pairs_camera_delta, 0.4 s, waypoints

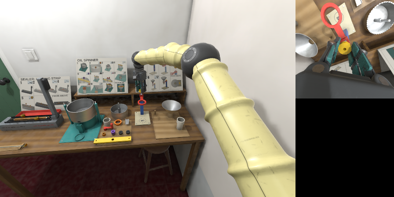R -49 -69 930, 5 82 57, -78 -33 54, 34. Camera 666, 0 -85 -52

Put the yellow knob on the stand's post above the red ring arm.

position x=-1 y=+7 z=+3 rotation rx=+0.0 ry=+0.3 rz=-0.4 grip=-10
